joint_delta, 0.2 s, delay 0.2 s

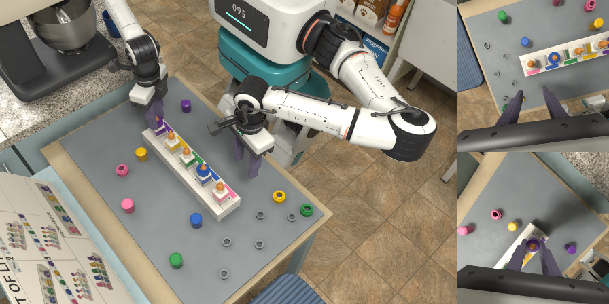R joints 105 21 -108 104 -79 75 139, 409 -53 112, 0 0 -100, -86 -51 0, 33. L joints 112 65 -104 130 100 -88 -123, 340 250 158, 0 0 -100, -13 -99 0, 52. Torso joints 326. Base. Camera 745 640 1019, -38 -43 -82, -76 66 1

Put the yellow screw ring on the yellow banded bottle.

R501500500500500500506467 L438653447579383526595500 B500500500
